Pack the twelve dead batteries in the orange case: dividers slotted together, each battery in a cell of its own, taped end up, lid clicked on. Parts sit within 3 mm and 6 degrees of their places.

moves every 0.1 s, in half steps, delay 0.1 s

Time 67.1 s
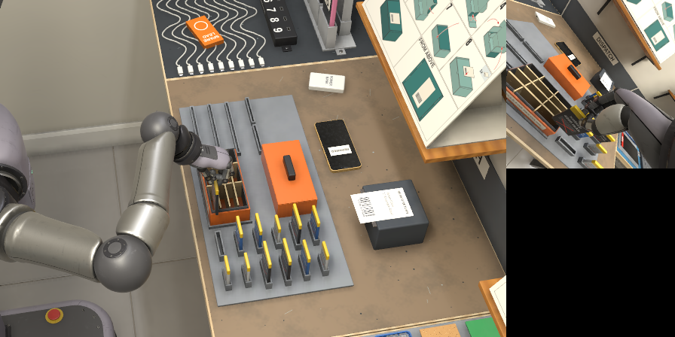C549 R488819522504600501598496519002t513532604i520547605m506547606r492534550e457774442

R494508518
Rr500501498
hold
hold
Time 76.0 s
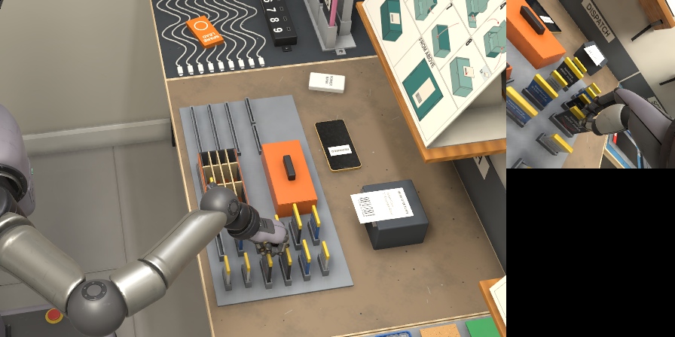C549 R515833486500600500598500520002t512533605i520547606m506547605r492534552e446783422

R492388512
R483400528r500500498
R465432557500500498500
R448464587r500500498
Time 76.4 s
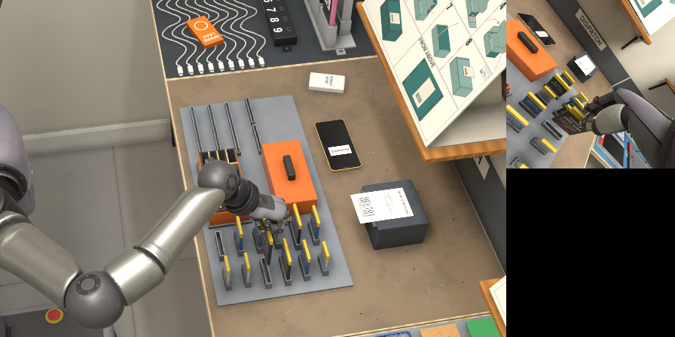C549 R514816489500600501598500520002t512533605i520546606m506547605r492534550e446779423

R437484612500500496500
R429494622500500496500e538480559
R427498626500500494500r500501499
R427500626
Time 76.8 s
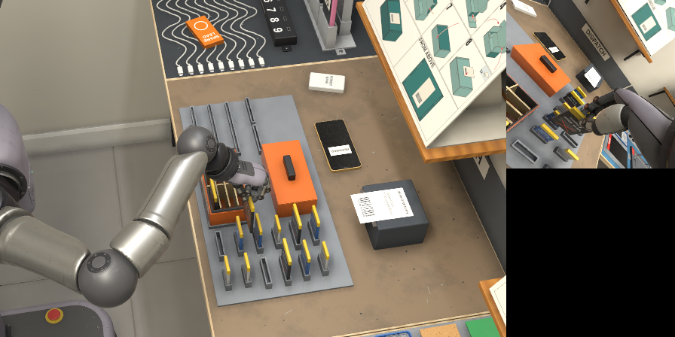C549 R502813509503600500598497519002t512533605i520546606m506547605r492534548e452774432

R433504616502500496500
R442514595
R460528565502502498500r500501499
R477540535
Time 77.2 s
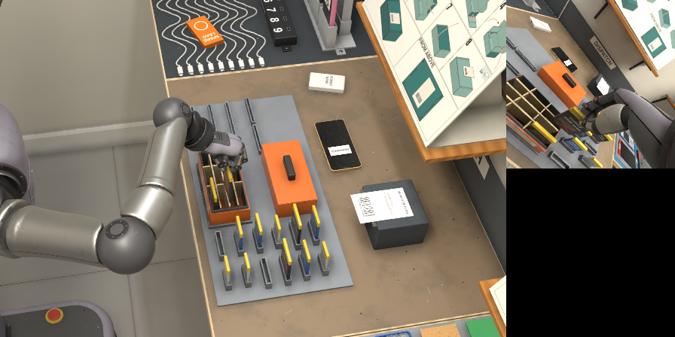C549 R493815524504600501598495519002t512533605i520546606m506547605r492535548e456771442

R490538514
hold
hold
hold
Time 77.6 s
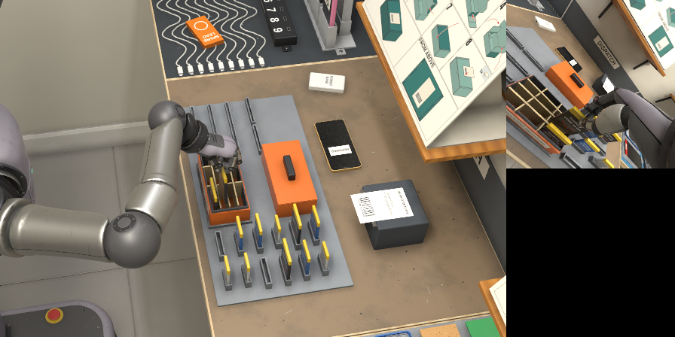C549 R492820527505600501598495519002t512533605i520546606m506547605r492536547e458772446

hold
Rt502510497r500499500
hold
hold
Rr500499501
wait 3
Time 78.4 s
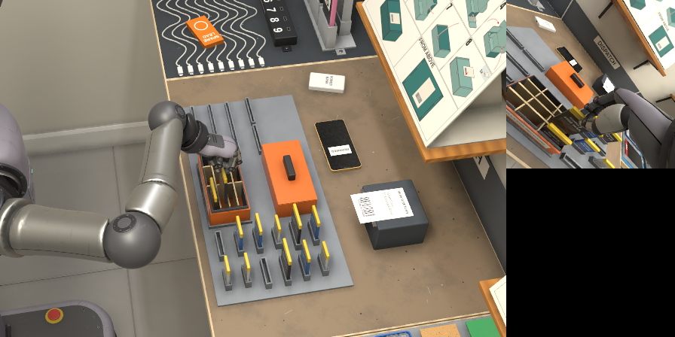C549 R492820527505600501598495519002t512532605i520546606m506547605r492534548e458772446

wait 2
R498502500500506500500e502506502
R498506500500510500500e504510508
R498514500500510500500
R498520502
R498530502
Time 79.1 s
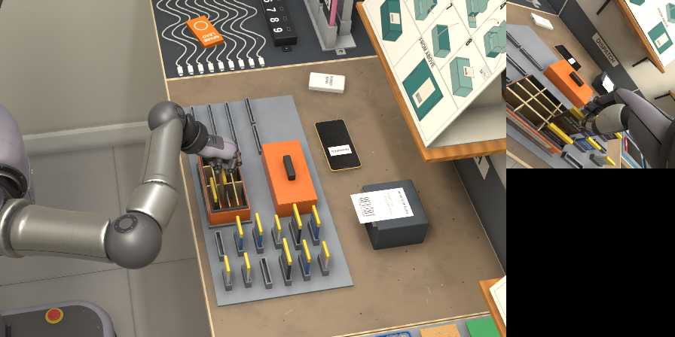C549 R492821527505600501599495515002t512532605i520546606m506547605r492534548e458773447

R498540502
R498546502
R498548500
R498540500
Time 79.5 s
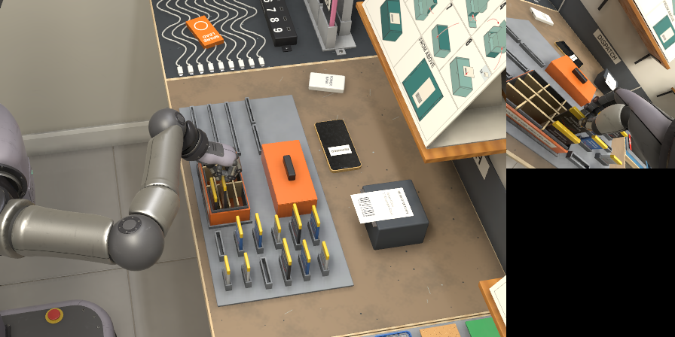C549 R492827527505600501599495514002t512532605i520546606m506547605r492534548e459776448

R498532502
R498520502
R498510502
hold
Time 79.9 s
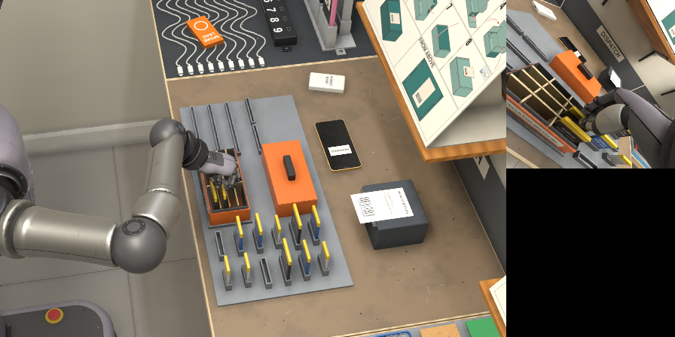C549 R492834527505600501599495514002t512532605i520546606m506547605r492534548e460778448

hold
hold
Rt500499500i500502500m500502500r500499500
Rt500499500
Rt500501500m501502500
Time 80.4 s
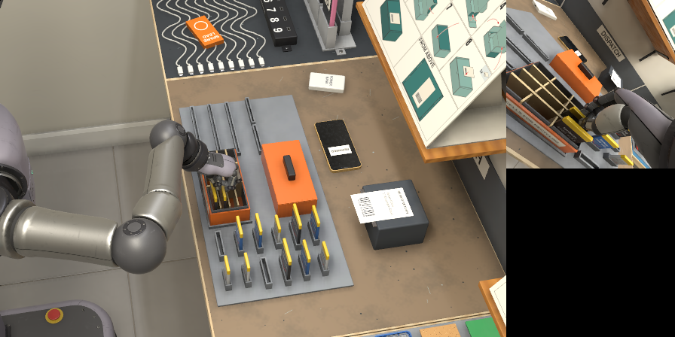C549 R492834527505600501599495514004t512532605i521547606m506549605r492533548e460778448

Rt500501500i500502500m501502500r500499501
Ri500502500
Rm500502500r500499501
Ri501502500
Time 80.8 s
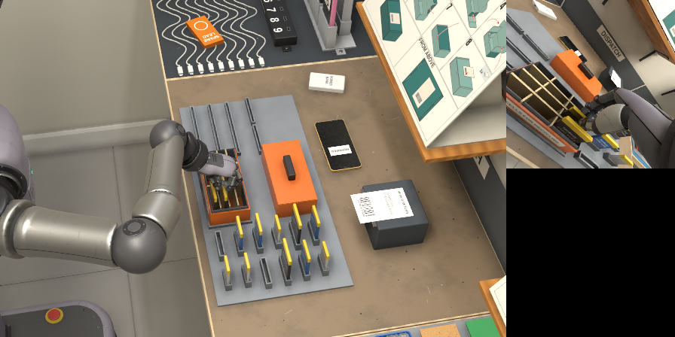C549 R492834527505600501599495514006t512532605i521550606m506552605r492532549e460778448

Ri500502500m499501500
Ri499502500
Ri499502500
Rm499500500
Ri499501500
hold
Rm499500500
R498490502i499500500
R498474502
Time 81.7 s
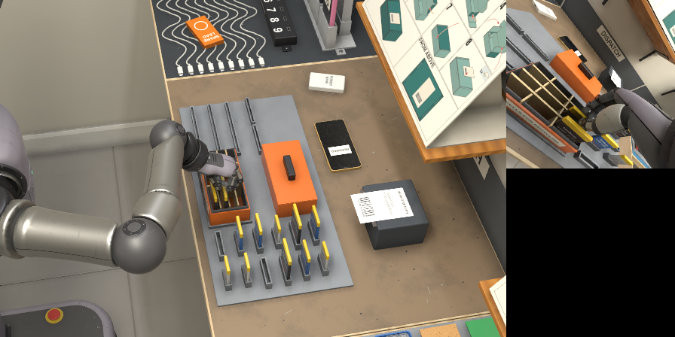C549 R492834527505600501599495514008t512532605i519553606m505552605r492532549e460778448

R500464500m499500500
R502466496i499500500
R516478482
R539490455500498502500e487508460
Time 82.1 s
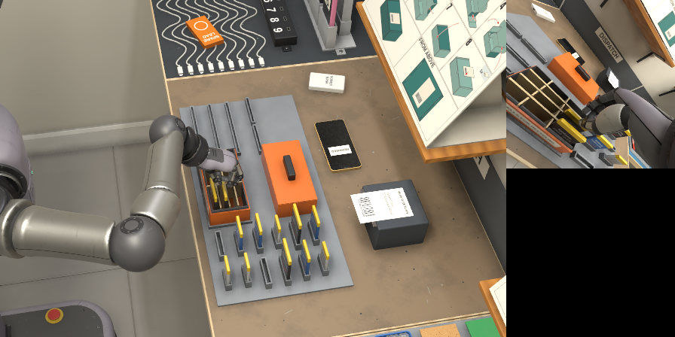C549 R492830527505600501599495514008t512532605i518553606m504552605r492532549e459776448

R562496428e478512439
R580498406498496504500e472516429
R589498396498494504500e468516429
R593498392498494504500e470514441
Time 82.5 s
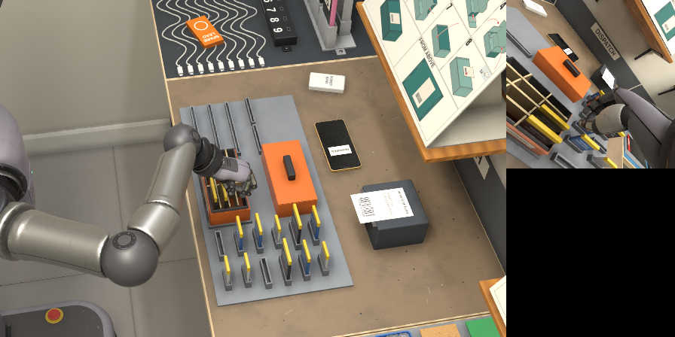C549 R502829515503600501599497515008t512532605i518553606m503552605r492532549e455778437

R593498392498494504500e473516449
R591498392
R582502404498496502500
R562510426
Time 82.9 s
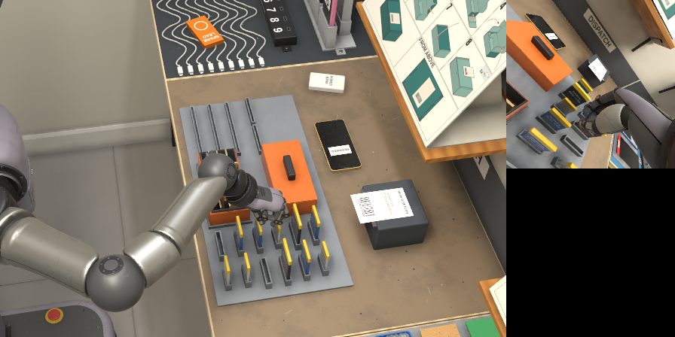C549 R516829499501600500598499518008t512532605i518553606m503552605r492532549e452780430

R539512453
R519508478
hold
R500500500
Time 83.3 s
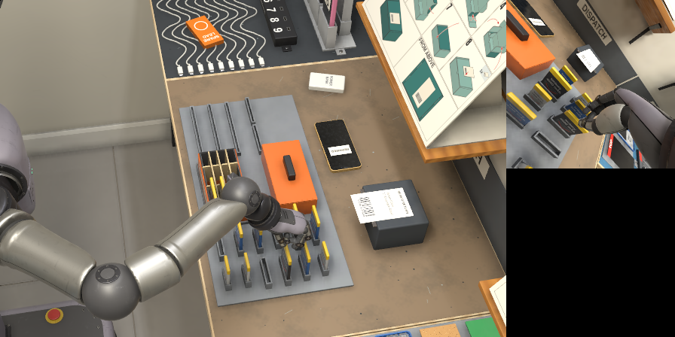C549 R525830489500600500598500519008t512532605i518553606m503552605r492532549e451781428

hold
hold
R498504502t500495499i502498499m502500500r500502506
R498508502
R498518502i502499500
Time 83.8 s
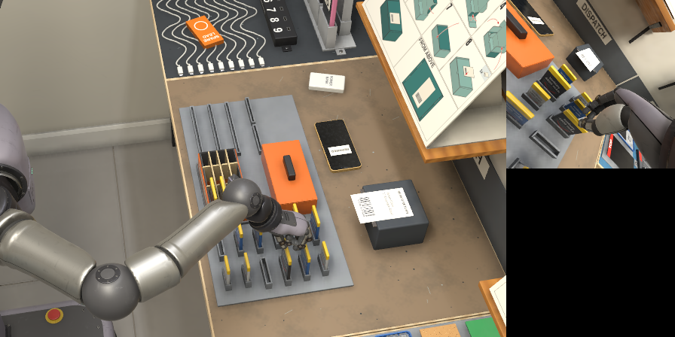C549 R525831488500600500598500519009t512531605i519552605m504552605r492533552e451782428

R498522502500498500500
R498522502r500500501
R498518502
hold
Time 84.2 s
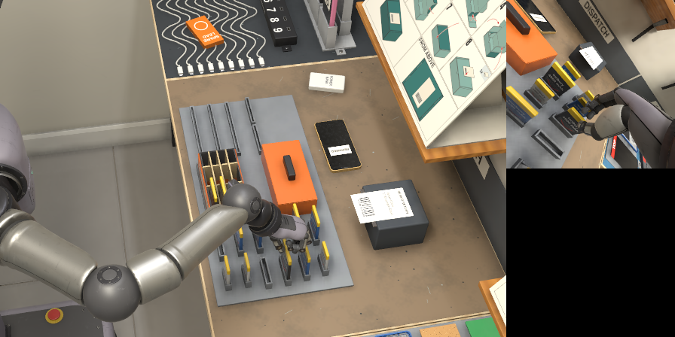C549 R525835488500600500598500520012t512527604i520552606m505552605r492534555e451783428

hold
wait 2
Rt500504501i500494500m500495500
hold
Rt500504500i500494500m500495500
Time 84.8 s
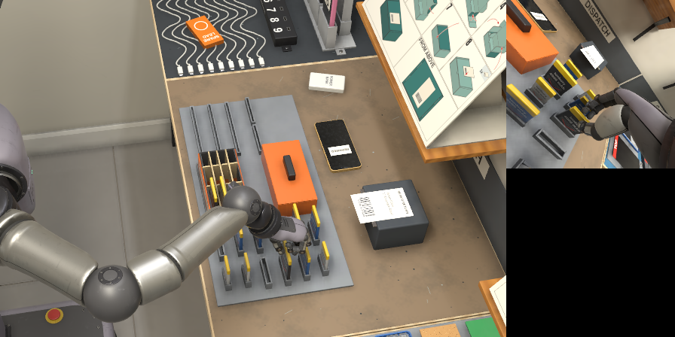C549 R525836488500600500598500520011t512528604i520551606m505551605r492534556e451783428

Rt500506500i500493500m500495500
Rt500502500i500498500m500495500
Rt501503499i499497499m500499499
Rt501508497i499496498m500498498r500500499
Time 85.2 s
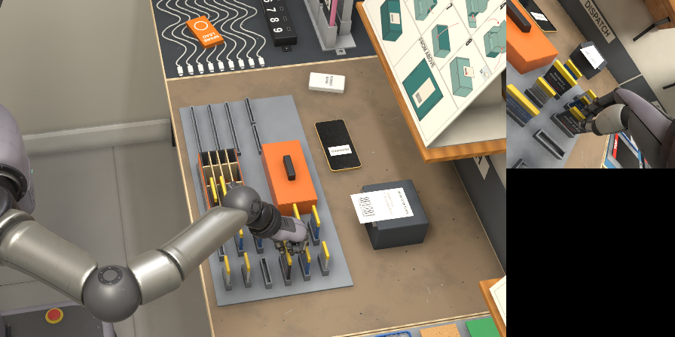C549 R525835488500600500598500520003t512530606i521546606m505546606r492534556e451783428

Rt501512496i498494498m500497498r500500497
R498488500t501512496
R498468500m499496498
R498434502r500500498
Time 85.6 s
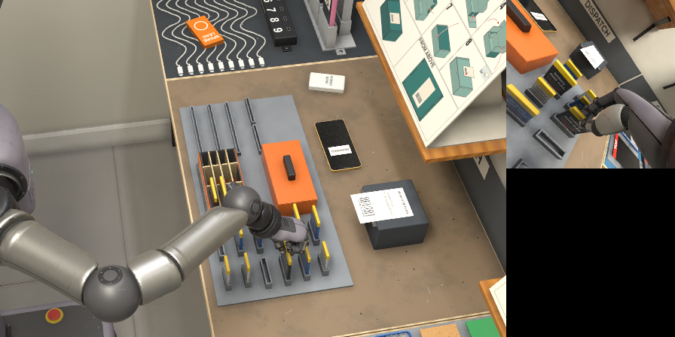C549 R525835488500600500598500520002t512531605i520546606m506546605r492534553e451783428

R496400506m499495498r500500498
R485386522
R465400549500500498500r500500498e502466514
R444430577
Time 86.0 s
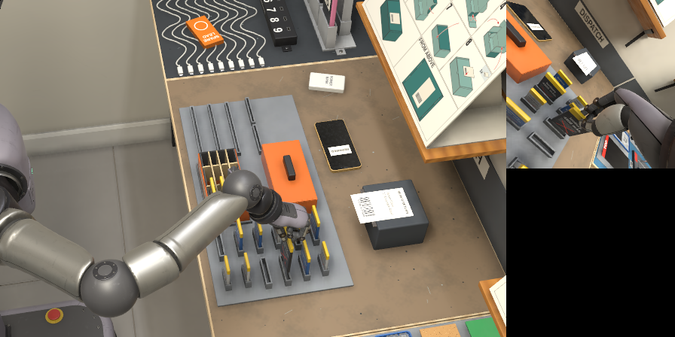C549 R525822489500600500598500520002t512531605i520545606m505546605r492534551e450778429

R426462598500500496500
R419484610500502496500r500501498
R415494616500502496500
R415504616502500496500
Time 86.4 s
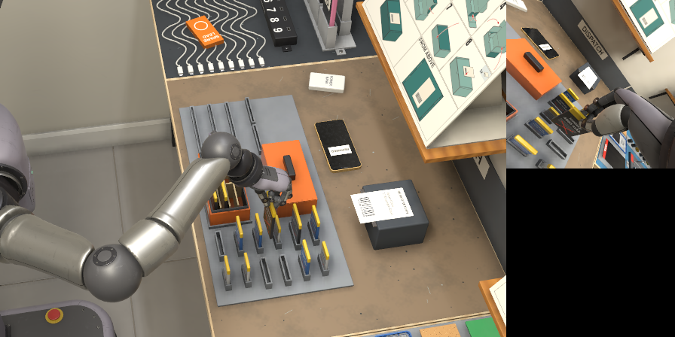C549 R514814503502600500598498520002t512531605i520545606m505546606r492534549e452773433

R417514614502500496500e528490565
R427528600502500496500r500501499
R444540577
R463538549
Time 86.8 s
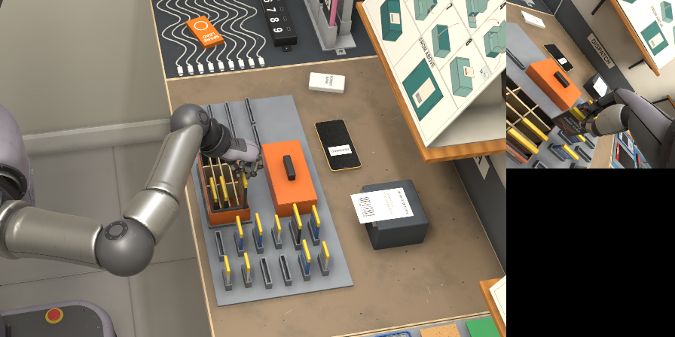C549 R501816522505600501598495519002t512531605i520545606m505546606r492535548e456771443

R481526525
hold
hold
hold
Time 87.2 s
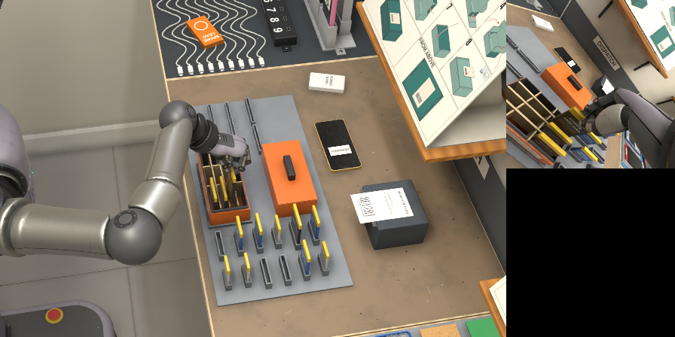C549 R497821528505600501598495519002t512531605i520545606m505546606r492536547e458772448

Rr500499500
hold
hold
Rr500499501
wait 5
R498498502502504496500
R498498502502506494500
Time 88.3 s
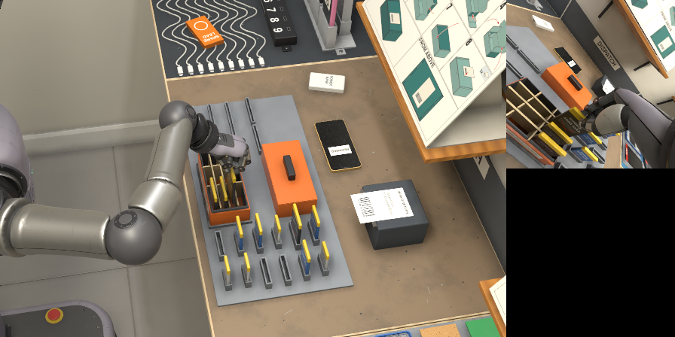C549 R497821528505600501598495519002t512531605i520545606m505546606r492534548e458772448

R498500502502506494500
R498504502
R498512502
R498520500
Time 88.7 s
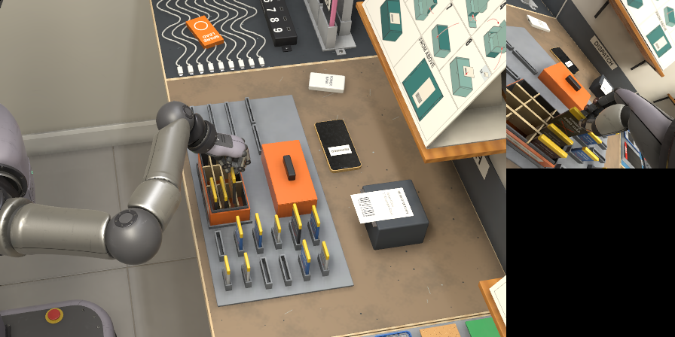C549 R497821528508600502598492516002t512531605i520545606m505546606r492534548e458772448

R498530500
R498540500
R498546502
R498546502
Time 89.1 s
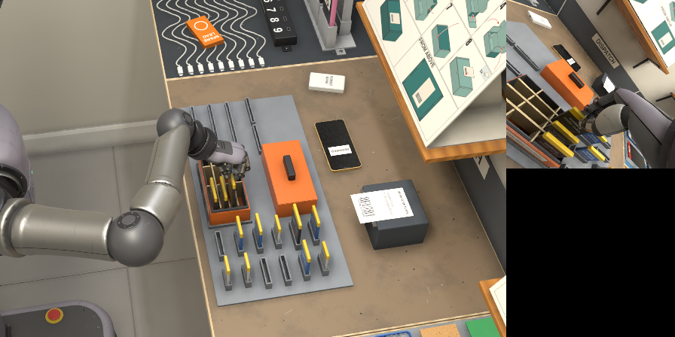C549 R497827528508600502598492516002t512531605i520545606m505546606r492534548e459774448

R498540502
R498532500
R498518500
R498510502
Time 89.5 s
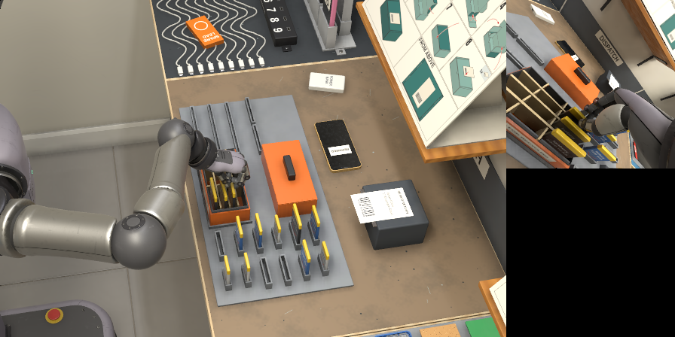C549 R497833528508600502598492516002t512531605i520545606m505546606r492534548e460776449

R498504502
hold
hold
hold
Rt500499500i500502500m500502500r500499500
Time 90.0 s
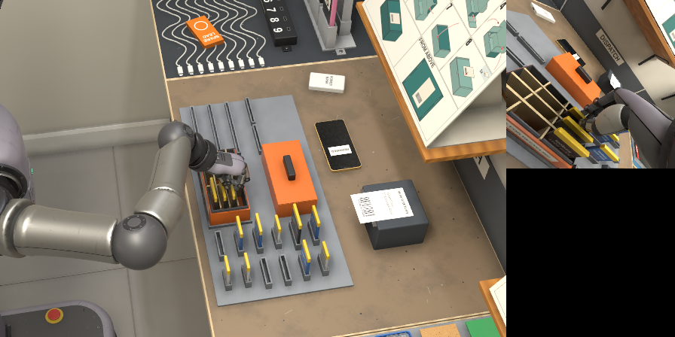C549 R497834528508600502598492516002t512531605i520545606m505546606r492534548e460777449

Rt499500500
Rt500501500
Rt500501500i499502500m501502500r500499501
Ri500503501m500502500
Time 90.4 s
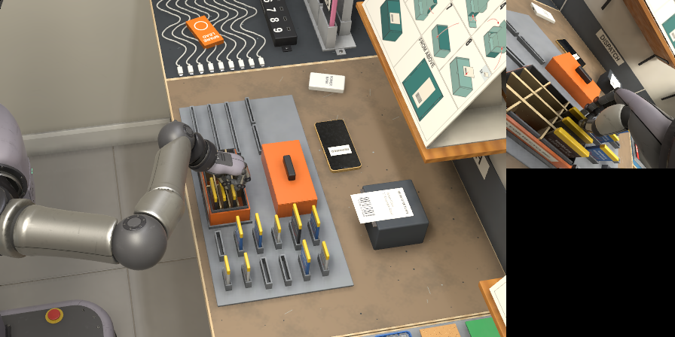C549 R497834528508600502598492516005t512531605i520548606m505549606r492533548e460777449

Rm500502500
Ri501501500m500502500r500499500
Ri500502500m500502500
Ri499502500m499502500
hold
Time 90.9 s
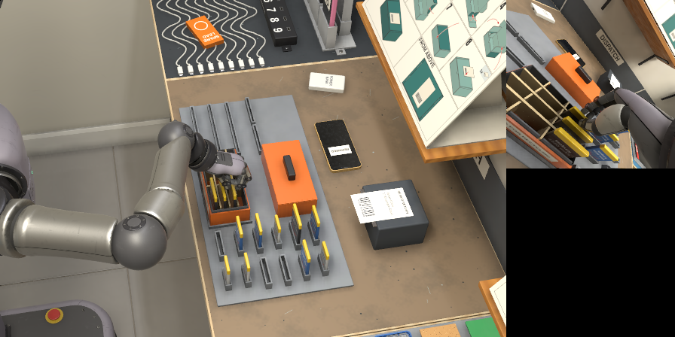C549 R497834528508600502598492516007t512531605i520550607m505551606r492532549e460777449

Ri499502500
Ri499502500
Ri499502500m499500500
Ri499502500
R498490502i500502500e500502496
R498472502i500502500e498494496
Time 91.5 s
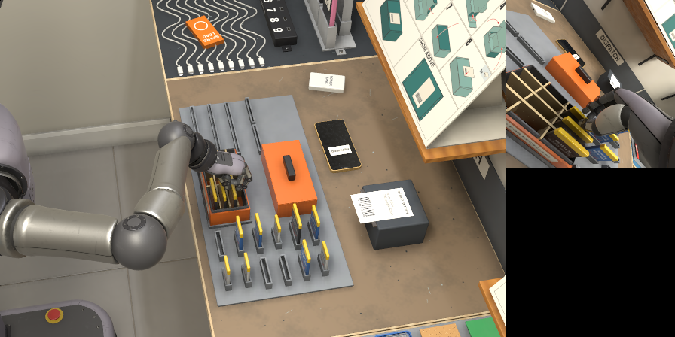C549 R497834528508600502598492516010t512531605i518554607m503552606r492532549e460777449

R500464500i500502500e496488492
R502466498e496488494
R522478489
R551490475498498504500
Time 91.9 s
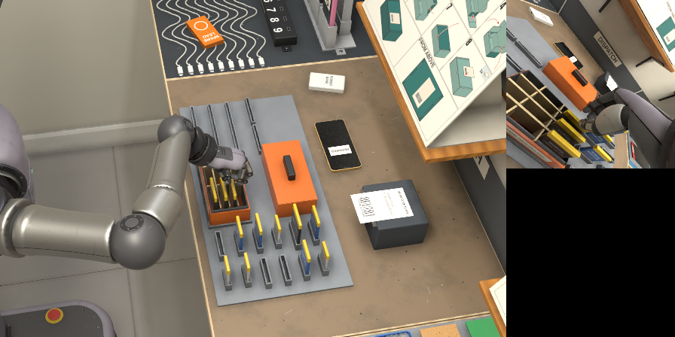C549 R497829527508600502598492517011t512531605i518556607m503552606r492532549e459776448

R583496458498498506500
R607498445498496508500
R620498439498496508500
R624498437498496508500
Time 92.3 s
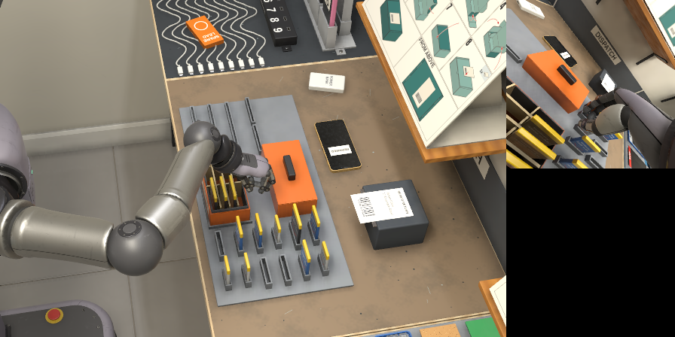C549 R513829519503600501598496518011t512531605i518557607m503552606r492531549e458777445

R613502443e506518508
R587508456498498504500e508522512
R555512473
hold
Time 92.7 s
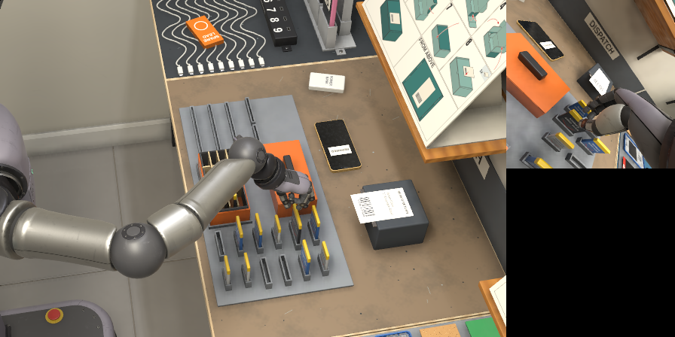C549 R528829512500600500598500520011t512531605i518557607m503552606r492531549e459779446

R508502496
hold
hold
hold
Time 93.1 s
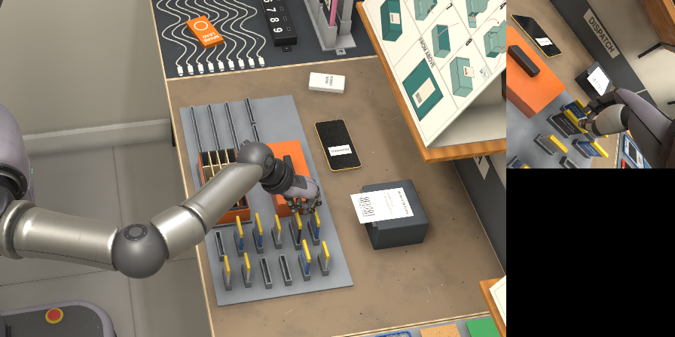C549 R531830510500600500598500520011t512531605i518557607m503552606r492531549e460780447

R498502502t501496499i502495498m502499499r500502506
R498508502
R498518502t501496500
R498524500r500501502
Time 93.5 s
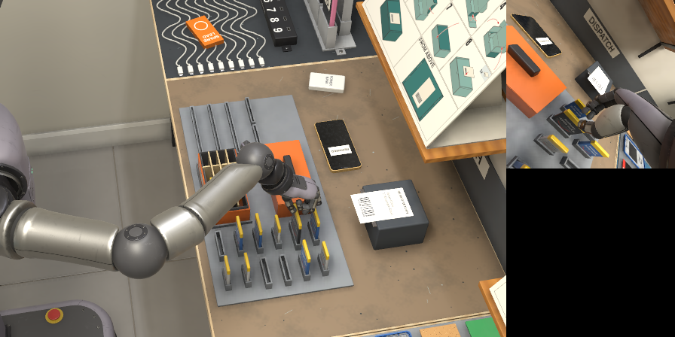C549 R531831510500600500598500520011t513528604i520552605m505551605r492533554e460780447

R498522500
R498518502
hold
R498504502
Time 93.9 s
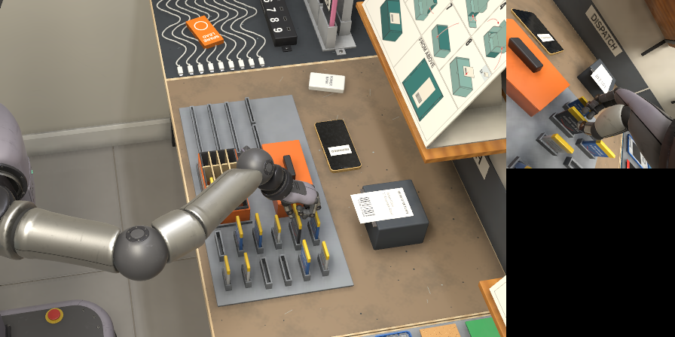C549 R531835510500600500598500520012t513527605i520552605m505551605r492534555e460782447

hold
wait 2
Rt500505500i500497501m500497501
Rt500506500i500496501m500496501
Rt500506500i500495500m500495500
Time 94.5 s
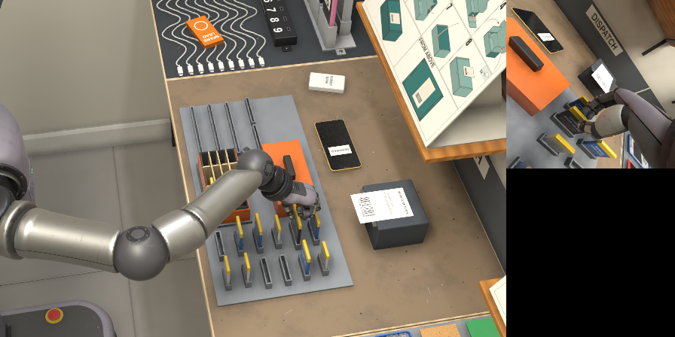C549 R531836510500600500598500520009t513529605i520551606m505550605r492534555e460782447

Rt500506500i500493500m500494500
R498494502t500501499m500498499
R498478502t500506497i499497498m500498498
R498454502t501511495i499496497m499496497r500500498
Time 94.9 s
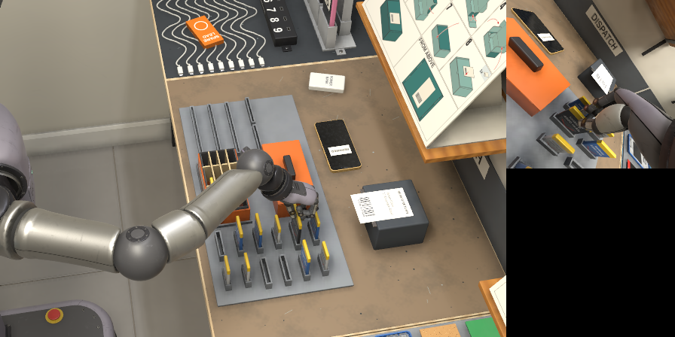C549 R531835510500600500598500520003t513530605i520546607m506547606r492534555e460782447

R498416502t501513496
R494392502t501511497i499496498r500500497
R478400513t501510497
R457426527500500498500i498495498r500500498
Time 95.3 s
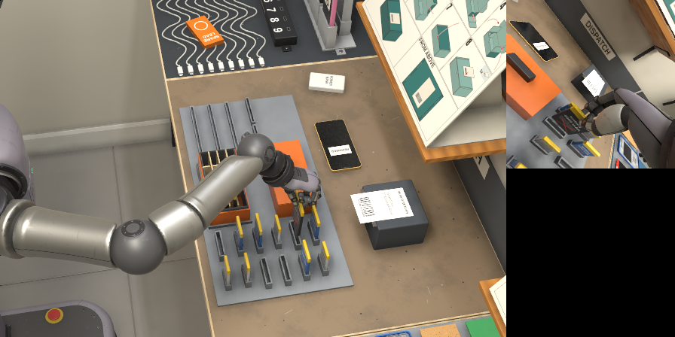C549 R531822510500600500598500520002t513533604i520547605m505547605r492534553e459778447

R427460546500500496500r500500498
R402482563500500494500e494484496
R384500573500500494500r500500498
R380512575502502494500
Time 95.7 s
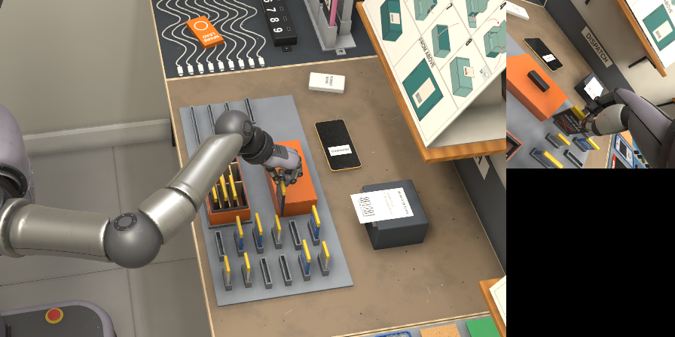C549 R519816518503600500598498520002t513533604i519547605m505547605r492534550e458772447

R398522565r500500498
R421528548
R453524529500500498500
Rr500501499
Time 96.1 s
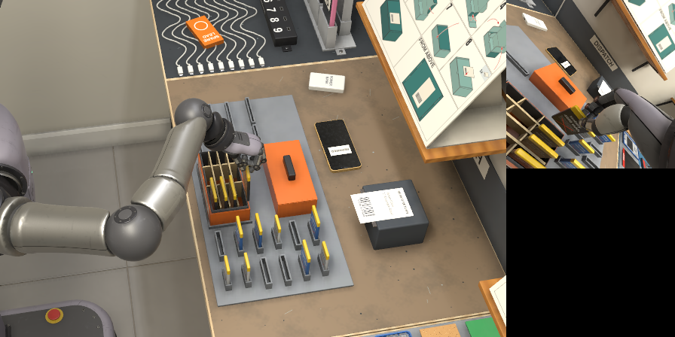C549 R503819528505600501598495519002t513533604i519547605m505547605r492534548e458771449

hold
hold
hold
Rr499499500
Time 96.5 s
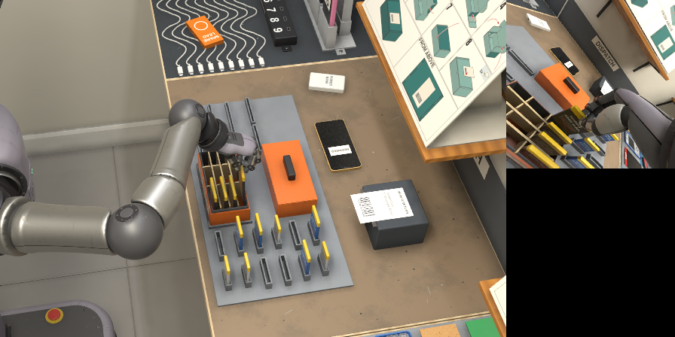C549 R501821529506600501598494519002t513533604i519547605m505547605r492535548e458771450

hold
hold
Rr500499501
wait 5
R496500502496496500500
R494500502492492500500
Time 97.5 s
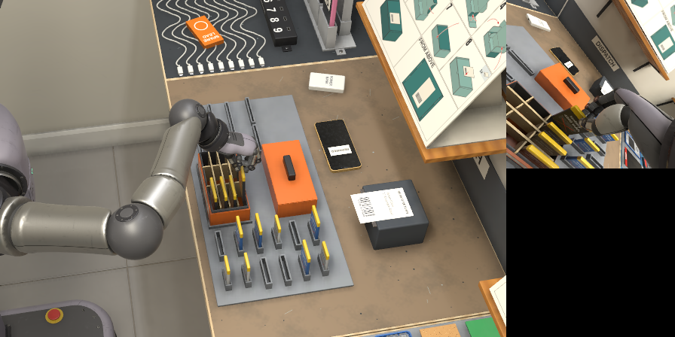C549 R501821529506600501598494519002t513533604i519547605m505547605r491533549e458771450

R494502502
R496504502
R498512502
R498520502
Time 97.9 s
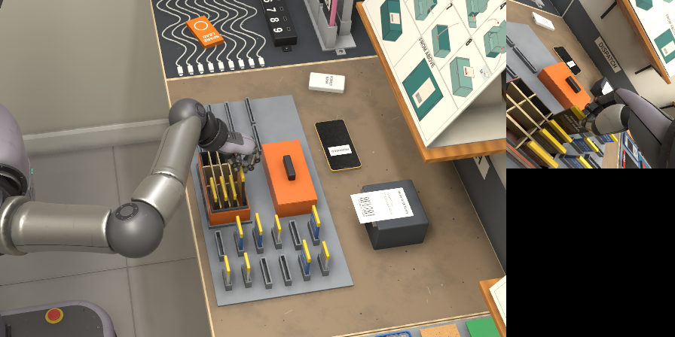C549 R501821529506600498597495522002t513533604i519547605m505547605r491533549e459771450

R498530502
R498540502
R498546500
R498548500
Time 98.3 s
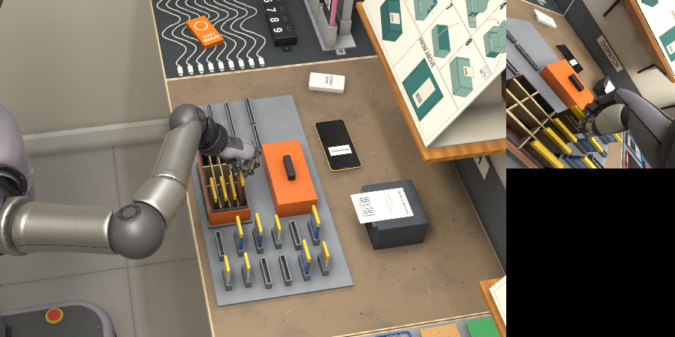C549 R501826529505600497597495523002t513533604i519547605m505547605r491533549e459772451

R498540500
R498530502e506522504
R498518502e504516500
R498510502
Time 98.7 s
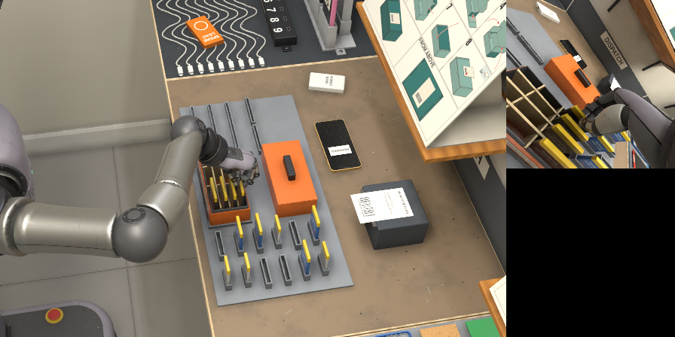C549 R501833529505600497597495522002t513533604i519547605m505547605r491533549e460775451

hold
hold
hold
Rt499500500i500502500m500502500r500499500
